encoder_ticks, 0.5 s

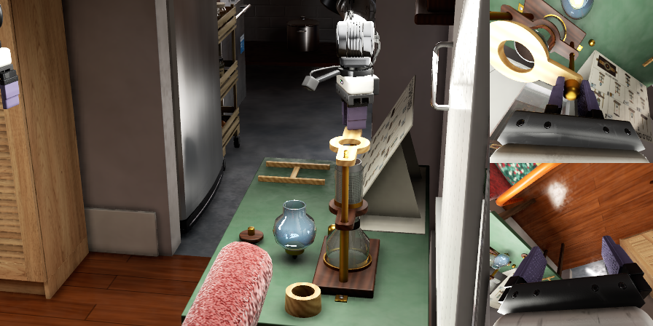R joints 65 11 -74 82 64 -97 67, 537 13 379, 0 0 -100, 0 -100 0, 94. L joints -49 51 46 100 64 -85 -72, 189 671 304, 0 1 -100, -81 -58 -1, 25. Torso joints 538. Base. Camera 1733 1199 845, -83 -42 -36, -44 90 -3
2787,2170,1211,2986,2775,943,2805,94,1489,2634,2571,3182,2777,1084,1225,25,538,0,0,2048

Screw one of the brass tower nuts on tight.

2788,2169,1211,2986,2775,942,2805,94,1481,2638,2574,3181,2788,1091,519,0,537,0,0,2048
